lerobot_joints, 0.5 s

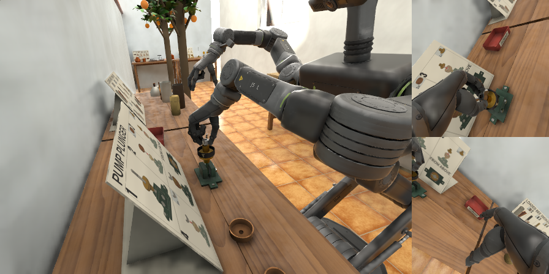R joints 55 123 -28 121 112 -58 14, 367 -445 233, 0 0 -100, 100 0 0, 96, tips 15 -12 123, 24 104 125, 6 106 125, -10 40 66, -21 39 60. L joints 106 10 -82 98 67 -73 51, 491 -117 135, 0 0 -100, -77 64 0, 15, tips 15 -30 124, 24 -61 125, 6 -60 125, -10 -40 63, -21 -40 57. Torso joints 155. Base. Camera 678 429 416, -30 -86 -42, -93 35 -5
{"right_j1.pos": 55.2, "right_j2.pos": 123.2, "right_j3.pos": -28.3, "right_j4.pos": 120.8, "right_j5.pos": 111.9, "right_j6.pos": -57.8, "right_j7.pos": 14.1, "right_grip.pos": 100, "right_thumb_x.pos": 15.1, "right_thumb_y.pos": -11.9, "right_thumb_z.pos": 123.1, "right_index_x.pos": 23.9, "right_index_y.pos": 104.0, "right_index_z.pos": 124.7, "right_middle_x.pos": 6.0, "right_middle_y.pos": 105.8, "right_middle_z.pos": 125.3, "right_ring_x.pos": -10.0, "right_ring_y.pos": 39.7, "right_ring_z.pos": 66.0, "right_little_x.pos": -21.4, "right_little_y.pos": 38.9, "right_little_z.pos": 59.7, "left_j1.pos": 106.1, "left_j2.pos": 10.3, "left_j3.pos": -82.4, "left_j4.pos": 98.4, "left_j5.pos": 67.2, "left_j6.pos": -73.5, "left_j7.pos": 51.4, "left_grip.pos": 16, "left_thumb_x.pos": 15.1, "left_thumb_y.pos": -30.4, "left_thumb_z.pos": 124.3, "left_index_x.pos": 24.1, "left_index_y.pos": -60.6, "left_index_z.pos": 125.4, "left_middle_x.pos": 6.3, "left_middle_y.pos": -60.2, "left_middle_z.pos": 124.8, "left_ring_x.pos": -10.0, "left_ring_y.pos": -40.2, "left_ring_z.pos": 63.4, "left_little_x.pos": -21.0, "left_little_y.pos": -39.5, "left_little_z.pos": 57.2, "t1.pos": 155.1, "forward.pos": 0.0, "left.pos": 0.0, "turn_left.pos": 0.0}

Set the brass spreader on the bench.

{"right_j1.pos": 35.1, "right_j2.pos": 116.7, "right_j3.pos": -5.7, "right_j4.pos": 125.8, "right_j5.pos": 108.3, "right_j6.pos": -55.9, "right_j7.pos": 21.7, "right_grip.pos": 61, "right_thumb_x.pos": 15.2, "right_thumb_y.pos": 11.0, "right_thumb_z.pos": 124.5, "right_index_x.pos": 23.8, "right_index_y.pos": 79.7, "right_index_z.pos": 125.6, "right_middle_x.pos": 6.0, "right_middle_y.pos": 82.9, "right_middle_z.pos": 125.3, "right_ring_x.pos": -10.1, "right_ring_y.pos": 39.9, "right_ring_z.pos": 66.7, "right_little_x.pos": -20.6, "right_little_y.pos": 39.1, "right_little_z.pos": 59.5, "left_j1.pos": 107.6, "left_j2.pos": 10.2, "left_j3.pos": -81.1, "left_j4.pos": 97.9, "left_j5.pos": 69.0, "left_j6.pos": -74.6, "left_j7.pos": 50.6, "left_grip.pos": 0, "left_thumb_x.pos": 16.1, "left_thumb_y.pos": -43.1, "left_thumb_z.pos": 120.5, "left_index_x.pos": 22.8, "left_index_y.pos": -53.9, "left_index_z.pos": 123.1, "left_middle_x.pos": 6.1, "left_middle_y.pos": -55.5, "left_middle_z.pos": 122.2, "left_ring_x.pos": -9.9, "left_ring_y.pos": -40.1, "left_ring_z.pos": 58.9, "left_little_x.pos": -20.8, "left_little_y.pos": -39.6, "left_little_z.pos": 53.4, "t1.pos": 155.0, "forward.pos": 0.0, "left.pos": 0.0, "turn_left.pos": 0.0}
